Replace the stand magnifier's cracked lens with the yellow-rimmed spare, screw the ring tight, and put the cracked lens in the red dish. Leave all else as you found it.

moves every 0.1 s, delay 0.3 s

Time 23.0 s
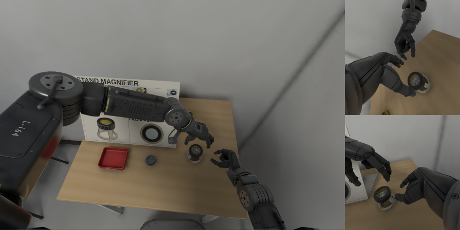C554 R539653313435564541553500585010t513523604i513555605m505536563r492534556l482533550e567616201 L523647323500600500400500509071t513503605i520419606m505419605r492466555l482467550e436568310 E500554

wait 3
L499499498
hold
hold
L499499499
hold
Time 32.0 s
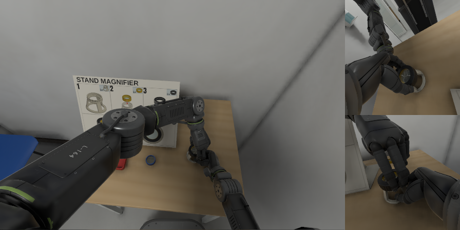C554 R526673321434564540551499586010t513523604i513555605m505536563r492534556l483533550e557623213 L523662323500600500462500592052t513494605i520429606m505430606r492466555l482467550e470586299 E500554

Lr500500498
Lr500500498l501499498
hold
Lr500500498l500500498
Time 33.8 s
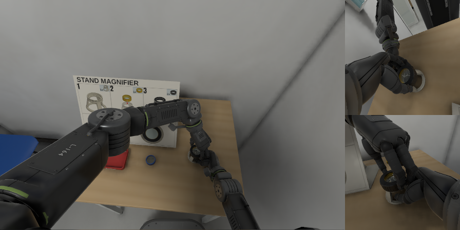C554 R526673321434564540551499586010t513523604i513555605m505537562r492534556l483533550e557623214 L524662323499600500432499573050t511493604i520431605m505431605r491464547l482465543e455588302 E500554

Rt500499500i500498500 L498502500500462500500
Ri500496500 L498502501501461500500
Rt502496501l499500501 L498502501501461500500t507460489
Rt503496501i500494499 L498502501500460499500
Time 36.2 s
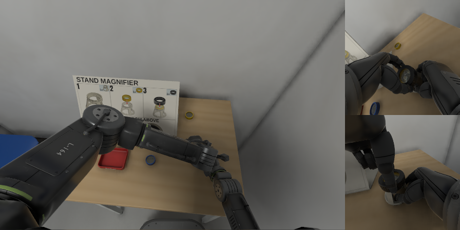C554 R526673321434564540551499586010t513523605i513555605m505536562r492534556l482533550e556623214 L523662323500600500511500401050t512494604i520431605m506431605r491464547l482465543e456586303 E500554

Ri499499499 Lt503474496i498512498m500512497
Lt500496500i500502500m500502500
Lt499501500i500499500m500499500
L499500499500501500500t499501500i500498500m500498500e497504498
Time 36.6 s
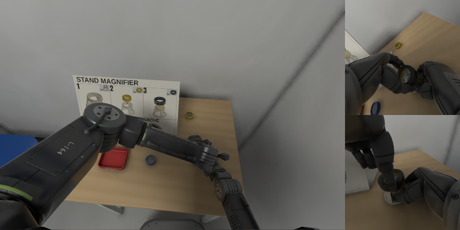C554 R526673321434564540551499586010t513523605i513555606m505536562r492534556l482533550e557623214 L523662323500600500512500401050t512494604i520431605m506431605r491464547l482465543e456586303 E500554

L499500499500503500500t500501500i500498500m500498500e495504498
Rl500499500 L499500499500509500500t500501500i500497500m500497500
L500499499500517500500t501506499i500493500m500493500r500501502l500501502
Ri500501501 L500499499500529500500t501506500i500492500m500492500r500501503l500502503
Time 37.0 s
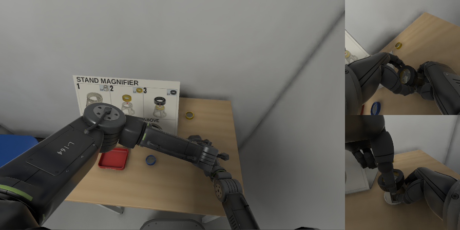C554 R526673321434564540551499586010t513523605i513555605m505536562r492534556l482533550e557623213 L523662323500600500511500401055t512497604i520429605m506430605r491464547l482465543e456586303 E500554

L500499499500542500500t501503500i500495500m500495500r501503504l501502505
L499500499500554500500t500499501i500499500r500501505l500500503e462491506
L499499499500561500500l500500503e459491504
L498499499500564499500t500498500r500499503e465487505
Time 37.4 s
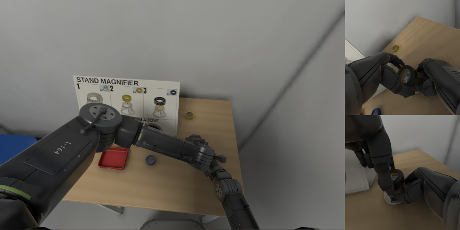C554 R526673321434564540551499586010t513523605i513556606m505536562r492534556l482533550e557623213 L523662323499600500491500400069t512503604i520421605m506422605r491465550l482466545e451584304 E500554

L498498499500562499500r500500502e479477509
L499499499500557498500l501500501
L501498499500551498500
L501498499499547498500
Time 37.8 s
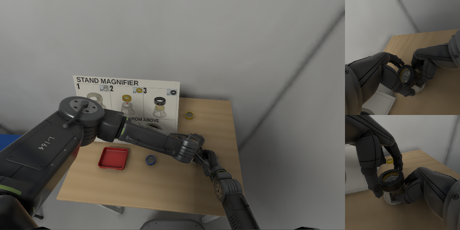C554 R526673321434564540551499586011t513523605i513556606m505536562r492534556l482532550e557623213 L523662323498600500432499426067t513501605i520421605m506421605r492466554l482467549e441580306 E500554

Rl501501500 L501497502500542498500
L499496504500535499500e551456506
L499496504500529500500i500499500e536476501
Rl500500501 L497498500500526502500e521491499
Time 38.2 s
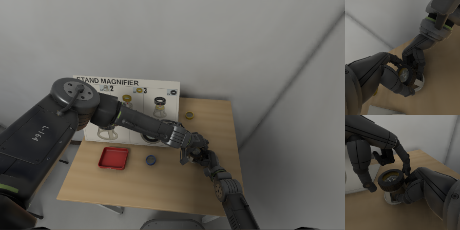C554 R526673321434564540551499586011t513523605i513556606m505536562r492534556l482532550e557623213 L523663322500600500405500469066t513500604i520422605m506421605r492466555l482467550e445570310 E500554

L496500498500526502500
L497500499500531501500e510507497
L499500499500539501500e510515495
L500500499500547501500e512528493
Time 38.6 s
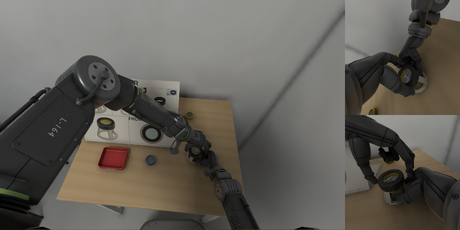C554 R526673321434564540551499586011t513523605i513556606m505536562r492534556l483533550e556623213 L523662323501600500400501508066t513500604i520421606m506421605r492466555l482467550e458559311 E500554

L499500499500553501500e516535489
Rl499500500 L497500500500553501500e522539485
L496500500500549501500e527538482
L497500500500539501500e527531481
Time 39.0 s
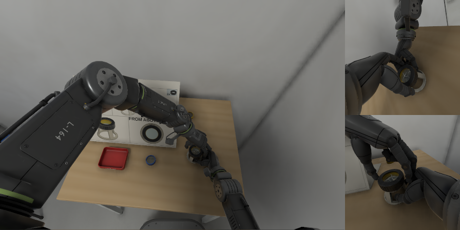C554 R526673321434564540551499586011t513523605i513556606m505536562r492534556l483533550e557623213 L523662323501600500409501543066t513500604i520421606m506421605r492466555l482467550e460563310 E500554

L498500499500528501500t500495500i500503500m500504500
Lt500490500i500509500m500509500
Lt500494500i500510500m500510500e506509494
Lt500495500i500504500m500505500
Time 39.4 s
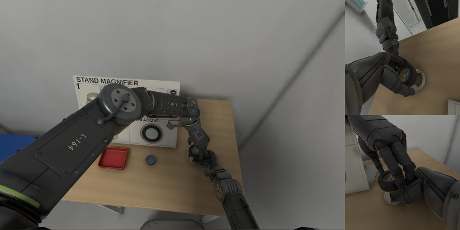C554 R526673321434564540551499586011t513523605i513556606m505536562r492534556l482533550e556623213 L523662323500600500448500586066t513500604i520421606m506421605r492466555l482467550e469576304 E500554

L499500499500497500500t500489500i499503500m500504499
Rl501500500 L499499499500491500500t502472496i499511500m499511498r500500498l500500498e485502504
L499499499500482500500t504458488i498519497m499519494
L499500499501469500500t504457487i498522497m499521494r500500497e456503510
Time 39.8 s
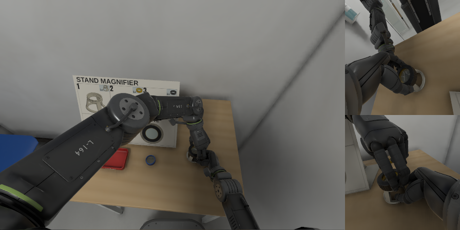C554 R526673321434564540551499586010t513523605i513556606m505536562r492534556l482533550e556623213 L523662323500600500457500590054t513495604i520428606m506428606r492466555l482467550e470578303 E500554

Ri500499499 L499499500501458500500t504458486i498524496m500523494l501500498
L499499500501450499500t504461488i498522497m500522495r500500498e444497510
Rl500499500 L499499500500447498500t503466491i498518498m500518496r500500498l501500498
L499499500500448498500t502475495i498514499m500514498r500500498l500500498
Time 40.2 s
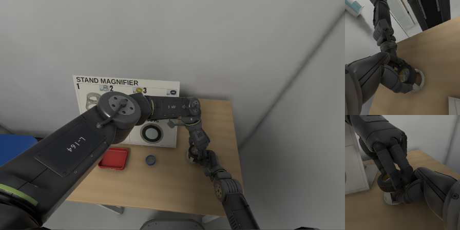C554 R526673321434564540551499586011t513523605i513556606m505536562r492534556l483533550e557623213 L522662323499600500438499579050t512491605i520428606m505428605r492466553l482467548e459578306 E500554

L500499500500451498500t501482497i499510499m500510498r500500498
L500499499500453499500t500487499i499507500m500508499r500500498l500500498
Ri500497500 L500499498500458499500t500490499i499505499m500506499r500499498
L499499499500467499500i499506500l500499499
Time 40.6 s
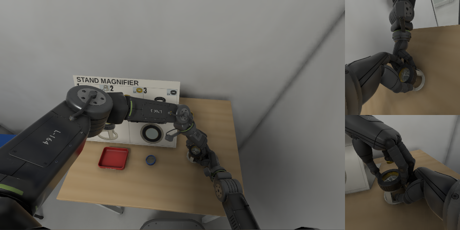C554 R526673321434564540551499586011t513523605i513557605m505536562r492534556l483532550e557623214 L523662323499600500409499540050t513491605i520428606m505428605r492466551l482467545e449576308 E500554

Rl500501500 L499498500500475499500t501482498i499508500m500509499r500499499e527469502
Ri500497499 L498499501500481499500t502472495i499513499m500513498r500499500l500499500e514484500
Ri500497499 L497500501500484500500t503461489i498519497m499519495e506494500
Rl499500501 L497500501500485501500r500499499e504497500
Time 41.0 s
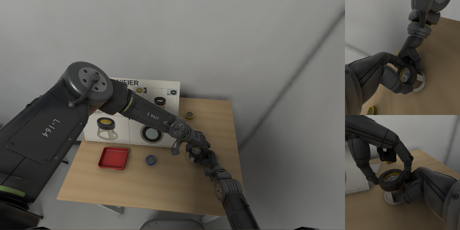C554 R526673321434564540551499586011t513523605i513557606m505536562r492534556l483532550e557623213 L523662323500600500400500495052t513493604i520428605m505429605r492466548l482466544e453562311 E500554

L498500500500483501500t503464491i498518498m500518496l500499499
L499500500500475501500t502468492i498516498m500516496e502501500
L500500500501465500500t501473495i499513499m500513498r499499499e500507499
L500500500500455500500t500480497i499510499m500510498e491518499
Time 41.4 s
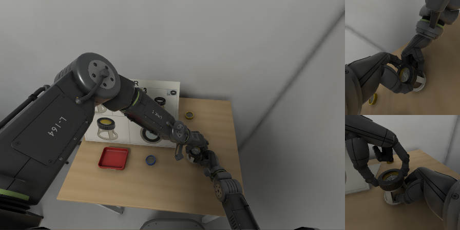C554 R526673321434564540551499586010t513523605i513556605m505536562r492534556l482533550e557623214 L523662323501600500403501475050t513492604i520429605m505429605r492465548l482465544e457558312 E500554

L499500499500447500500t500484499i499507500m500507499e484535496
Ri499497500l500500499 L499500499500441500500t500488499i499505500m500506499e478554491
L498500499500437501500t501489499i499504500m500505499e480570482
Rl501500499 L496500499500438501500t502482499i499506500m500507499
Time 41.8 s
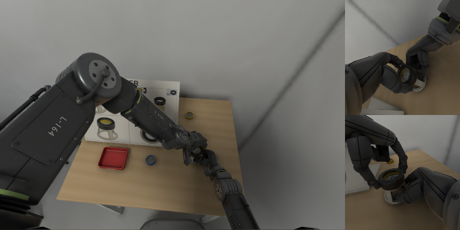C554 R526673321434564540551499586010t513523605i513556605m505536562r492534556l481533551e557623214 L523662323501600500417501445051t512492604i521429605m505429605r491464547l482465543e457559311 E500554

Ri500496499l501500500 L495500499500443501500t503472496i498511499m500512498r500500501l501501501e506555477
L497500499500454501500t505462491i498517498m499517496
L498500499501467500500t503472495i499513499m499513498
Rt499499500 L499500500501480500500t500492500i500504500m500504500r500500499l500499499e512509494
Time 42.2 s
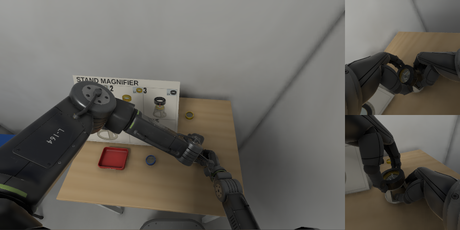C554 R526673321434564540551499586010t513523605i512556606m505536562r492534556l482533550e557623213 L523662323500600500467500406052t511494604i520429605m506429605r491464547l481465543e452577308 E500554

L499500500t499502500i500499500m501499500
Ri500499500 Lt499502500i500498500m500498500
Lt500501500i500497500m500497500
Lt500501500i500497500m500497500
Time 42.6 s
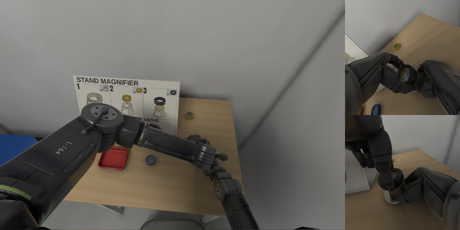C554 R526673321434564540551499586009t513523605i513554605m505536562r492534556l482533550e557623214 L522662323500600499511499401052t512494605i521429605m505429606r491464547l482465543e456586303 E500554

Lt501505500i500494500m500494500r500500501l500501501
Ri500501500 Lr500501503l501502503
Lt501503500i499497500r500502506l501502505
L500500499500502500500t501500500r500500504l500501503
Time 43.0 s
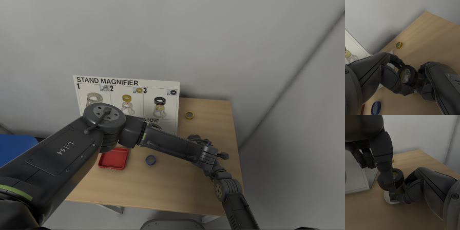C554 R526673321434564540551499586010t513523605i513554605m505536562r492534556l482533550e557623213 L522662324500600500513500401058t511497604i521426605m506426606r491464547l482464542e456586303 E500554

L500500498500507500500r500500502l500502503e493501500
L500500498500517500500r500500502l500501502
L499499499500529500500e477497504
L499499499500542500500r500500502l501500501
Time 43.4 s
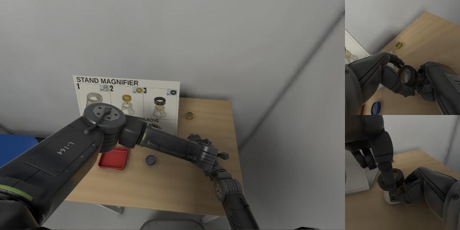C554 R526673321434564540551499586010t513523605i513555605m505536562r492534556l482533550e557623213 L522662324500600500512500401067t512501604i520421606m506422606r491466552l482467547e456586303 E500554

L499499499500554500500l501500501e462491506
L499499499500562499500r500500501e460488506
L499499499500565499500e465486505
Rl500500501 L499498499500563499500r500501501
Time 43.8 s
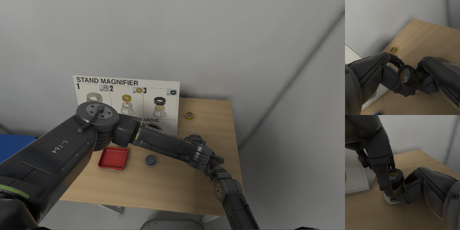C554 R526673321434564540551499586010t513523605i513555605m505536562r492534556l482533550e557623213 L522662323499600500486500401066t513500604i520421605m506422606r491466554l482468549e451585304 E500554

L500498498500558498500
L501498499500552498500e522449518
L501498499500548498500
L501497502500544499500
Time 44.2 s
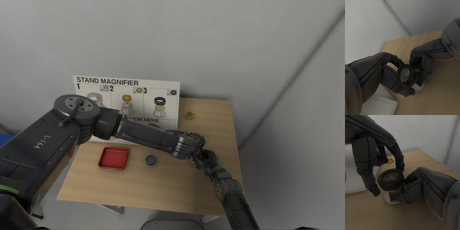C554 R526673321434564540551499586010t513523605i513555605m505536562r492534556l482533550e557623213 L523662323498600500427499431066t513500604i520421605m506422606r492466555l482468549e441580306 E500554

L500496503500538499500e548459505
L499496503500532500500e535478501
L497498500499530501500e520492498
Rl500500499 L496499498499533502500e513503497
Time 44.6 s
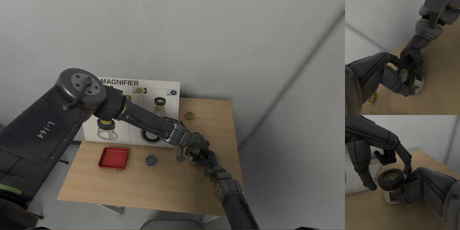C554 R526673321434564540551499586010t513523605i513555605m505536562r492534556l482533551e557623213 L523663322501600501401501486066t513500604i519422606m506422606r492466555l482468550e454562311 E500554

L498499498500539502500e511513496
L499500498500546501500e512524494
L499500499501552501500e515533491
L498500499501554501500e519539487
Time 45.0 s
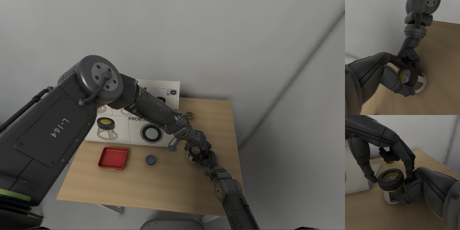C554 R526673321434564540551499586010t513523605i513555605m505536562r492534556l482533550e557623213 L523662323501600500402501521066t513500604i520422606m506422606r492466555l482468550e459561311 E500554

L497500500501552501500e527541483
Rl500500501 L497500500500543501500e527535480
L497500499500531501500t500498500i500501500m500502500
L498500498500519501500t500492500i500507500m500508500
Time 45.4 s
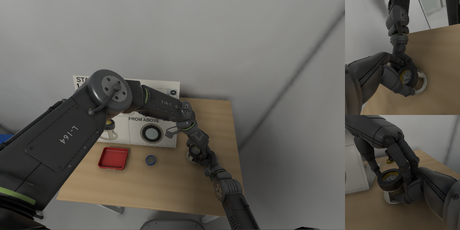C554 R526673321434564540551499586010t513523605i513555605m505536562r492534556l482533550e557623213 L524661323501600500428501570066t513500604i520422606m506422606r492466555l482468550e464571307 E500554

Lt500496500i500501500m500501500e509511493
L499500499500503500500t500484500i500507500m500507499r500500499l500499499
L500499499500499500500t500497500i500503500m500504500r500500501l500499501
L500499499500493500500t500502500i500499500m499500500e489503502
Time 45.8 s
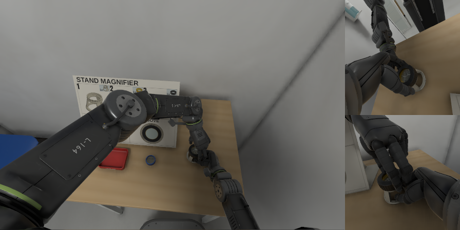C554 R526673321434564540551499586010t513523605i513555605m505536562r492534556l482533550e556623213 L523662323500600500455500589061t513498605i520424606m505425606r492466555l482468550e470577304 E500554

L499499499500486500500t501485498i500506500m500508499r500500499l500500499
L499500499500473500500t502466493i499515499m500515497r500500497e461504509
L499499499500461500500t504457486i499521497m500521494e448504510
L499499500500451499500t504459487i498521497r500500497l501500498
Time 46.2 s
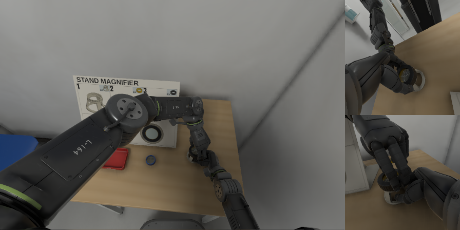C554 R526673321434564540551499586010t513523605i513555605m505536562r492534556l482533550e557623213 L523662323500600500456500590055t513494605i520426606m505427606r492466556l482467550e470579303 E500554

L500498500501447499500t504459486i498523496m499523494
L500498500501448499500t504463489i498520497m499521495r500500498l501500498
Rl500500499 L500498499500450499500t503470493i498516499m500517497r500500498l500500498
L501499498500453498500t502478496i498512499m500513498r500500498
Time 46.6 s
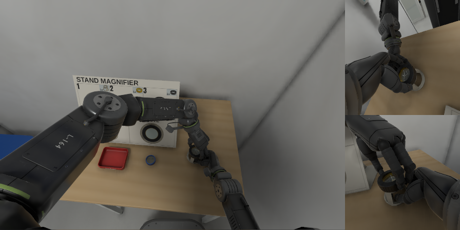C554 R526673321434564540551499586011t513523605i513556605m505536562r492534556l482533550e557623213 L523662323499600500422499563050t513490605i521427605m506428605r492466552l482467547e452578307 E500554

L501499497499456498500t501484498i499508500m500509499r500500498l500500498
L500499498499464498500t500488499i499506500m500507499r500499498
Ri500498500 L499499500499473499500t500490499i499505500m500506499l500499498e534460503
Ri500497500 L498498501500481499500t500486499i499506500m500507499l500499499e521479501
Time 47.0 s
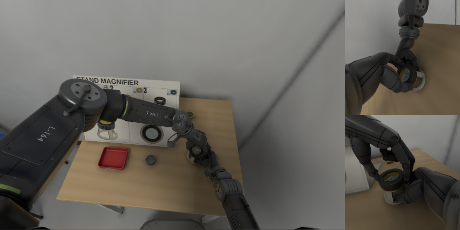C554 R526673321434564540551499586011t513523605i513557606m505536562r492534556l482533550e557623213 L523661323499600501401499514051t514491605i520428605m506428605r492467550l482467545e449567311 E500554

Rl500500501 L498499501501485500500t501477496i499510499m499511498r500499499e509491500
Ri500497499 L497500501501486501500t502465491i498517498m499517496l500499500
L498500501501487501500t503458487i498521497m499521495r500499499e503499500
Ri500497499 L499500500500484501500t503460488i498520497m500520495
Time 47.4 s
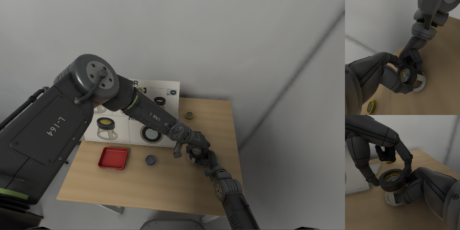C554 R526673321434564540551499586011t513523605i513557606m505536562r492534556l482533550e556623213 L523662322501600499401500486052t513492605i520428605m506428605r492466548l482466543e456558312 E500554

L500500500500476500500t502464490i498518498m500518496r499499499e500502500
L500500500500466500500t501470493i498515499m500515497e499506499
L500500500500455500500t501477496i498511499m500511498l500500499e491519499
L499500499500447500500t500483498i499508500m500508499e484535496
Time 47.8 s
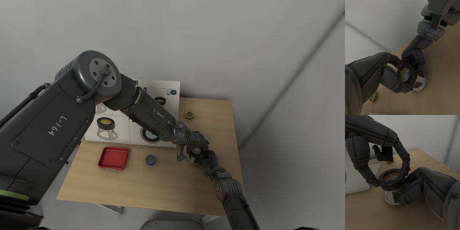C554 R526673321434564540551499586011t513523605i513556605m505536562r492534556l482533550e557623213 L523661323500600500404500471050t513491605i520428605m505429605r492465547l482465543e458557312 E500554

Ri500497500 L499500498500441500500t501487499i499505500m500506499e478555491
L498499498500438501500t501490499i499503500m500504499e479570482
L496500498500438501500t501487499i499504500m500505499
L496500499500442501500t502478497i499508499m500509498r500500501l501500501
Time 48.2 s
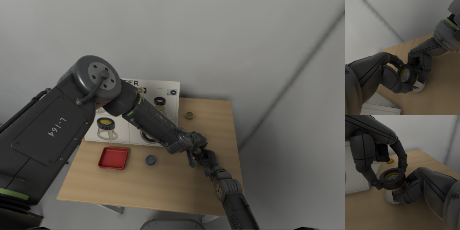C554 R526673321434564540551499586011t513523605i513556605m505536562r492534556l482533550e557623213 L524661323501600500431500428051t512493604i520428605m505429605r491464547l481465542e454565311 E500554

Ri500497499l501500500 L497500499501454500500t503467493i499515499m500515497e514538481
L499500499501467500500t502472495i499512499m500513498l500500501e516521488
L499500499501480500500t500492500i499503500m500503500r500500499l500500499
Lt500501500i499499500m500499500
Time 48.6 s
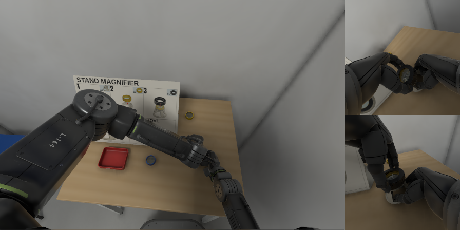C554 R526673321434564540551499586010t513523605i513555605m505536562r492534556l482533550e557623214 L523662323500600499482499402051t512493604i520428605m505429605r491464547l482465543e453580306 E500554

Ri500499500 Lt500502500i500498500m500498500l500500499
Ri500501500 Lt500502500i500497500m500498500
Lt501502500i500497500m500497500
Rl499500500 Lt501506500i500494500m500494500r500500501l500500501
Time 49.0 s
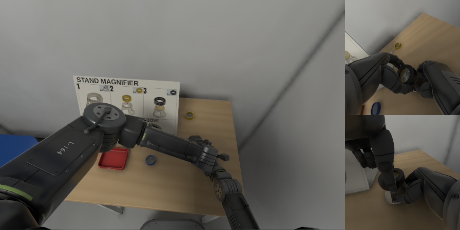C554 R526673321434564540551499586010t513523605i513554605m505536562r492534556l483533550e557623214 L523662323500600499511500401054t512494604i520428605m506428605r491464547l481465542e457586303 E500554

Lt501505500i500496500r500501505l501501504
Lt500503500r500501504l501501503
L500499499500503500500r500502504l501501505
L500499500500509500500r500501504
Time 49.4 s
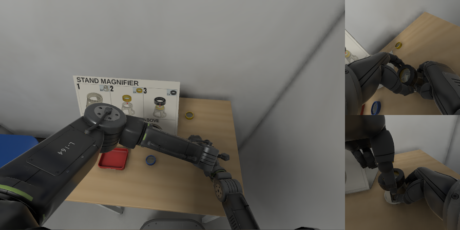C554 R526673321434564540551499586010t513523605i513555605m505536562r492534556l483533550e557623214 L523662323500600500512500401061t512497604i520423605m506424605r491464547l481465542e457586303 E500554

L500500500500520500500r500500504l500501503e484497504
L499500500500533500500r500500502
L499500499500546500500r500500501l500500501e466491507
L499499499500557499500r500500501e458492505
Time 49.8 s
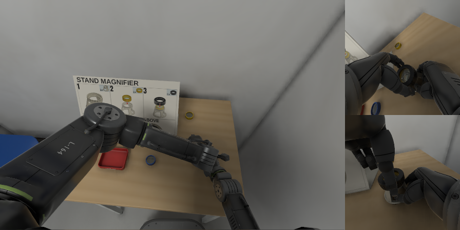C554 R526673321434564540551499586010t513523605i513555605m505536562r492534556l482533550e557623214 L523662323500600500507500400067t512501604i520421605m506421605r491466553l482467548e455585303 E500554

L499499499500563499500e460488505
Rl501500500 L498499499500565499500e466486505
L499499499500561499500e478483506
L499498499500556499500e491479508
